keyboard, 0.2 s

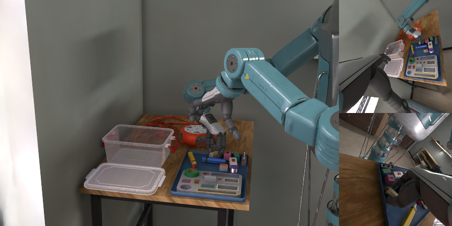R 160 575 1380, 1 100 -2, 56 -2 -83, 15, tips 15 25 125, 15 68 125, 6 43 74. L 118 374 1031, 0 100 0, 56 0 -83, 96, tips 15 36 106, 21 -129 107, 4 -130 108. Base. Camera 598, 0 30 95, 100 -1 0

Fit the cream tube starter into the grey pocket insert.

R> x8 thumb 1 6 0 index 0 -6 0
